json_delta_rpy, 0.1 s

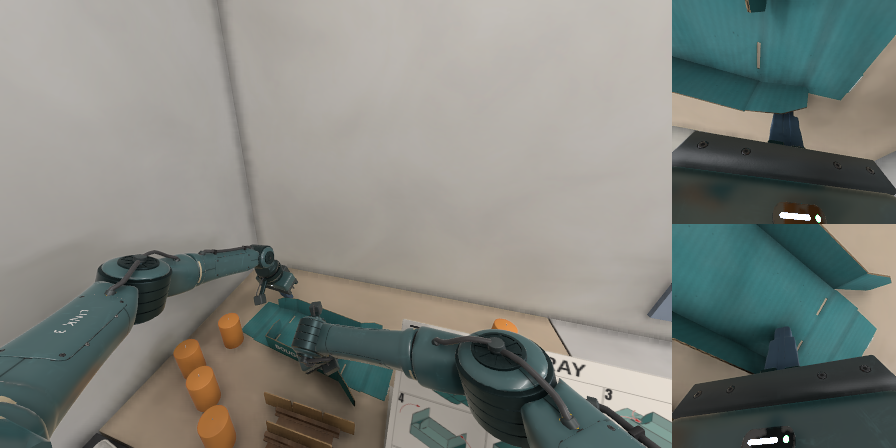R 495 144 866, 45 -6 -89, 53 -78 32, 0. L 646 338 882, 33 -16 -93, 19 98 -10, 0. Base. Head 16 27. Camera 116 25 1447, 86 25 -45, 28 -96 0

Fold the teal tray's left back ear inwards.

{"left": {"position": {"x": -15.2, "y": -4.4, "z": -0.6}, "rotation": {"roll": 0.1, "pitch": 1.9, "yaw": -0.5}}}
